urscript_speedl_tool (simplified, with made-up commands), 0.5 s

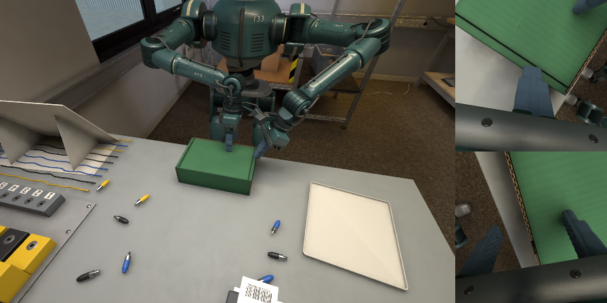R 15 499 590, -3 98 -19, -23 -19 -95, 74. L 103 493 523, -45 89 -7, -14 1 99, 0. Base. Camera 581, 0 68 74, 100 0 0

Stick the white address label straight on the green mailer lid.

right: speedl(in_tool([-0.098, 0.035, -0.096, 0.06, -0.05, 0.54]), a=5)
right: rq_move(180)
left: speedl(in_tool([0.042, -0.084, -0.103, 0.29, -0.06, 0.20]), a=5)
left: rq_move(164)
set_base([0.000, 0.000, 0.000])
